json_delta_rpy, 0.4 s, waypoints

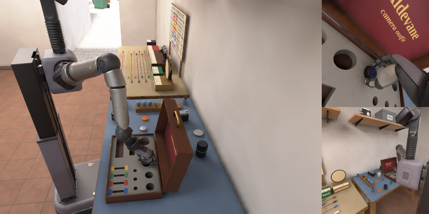R 354 -514 46, 0 0 -100, 87 -49 0, 38, tips 13 14 104, 20 65 106, 5 65 105, -9 36 47. Base. Camera 153 -1141 803, 32 77 -56, 93 -36 4

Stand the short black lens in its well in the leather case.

{"arm": {"position": {"x": -0.1, "y": 0.0, "z": 0.0}, "grip": 0.59, "thumb": {"thumb_x": 0.0, "thumb_y": -5.2, "thumb_z": 0.0}, "index": {"index_x": -0.9, "index_y": 5.2, "index_z": 0.1}, "middle": {"middle_x": 0.0, "middle_y": 3.9, "middle_z": 0.0}, "ring": {"ring_x": 0.0, "ring_y": -1.9, "ring_z": 6.9}}, "base": {"forward": 0.2, "left": -0.1, "turn_left": 0.0}}
